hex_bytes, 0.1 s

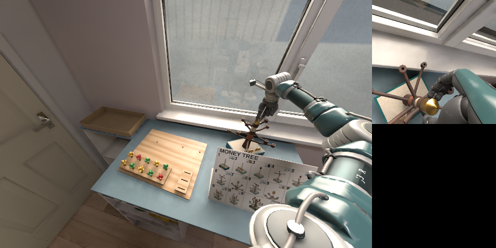R 403 424 550, -24 95 -22, 69 32 65, 31, tips 14 23 124, 24 67 125, 6 71 125, -10 43 56, -22 41 51. Base. Head -30 40. Camera 1616, 0 64 76, 100 0 0

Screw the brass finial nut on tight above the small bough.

8057EB7B980080080082B80080080080080C8068008008008008038107FA80480F800800800800800
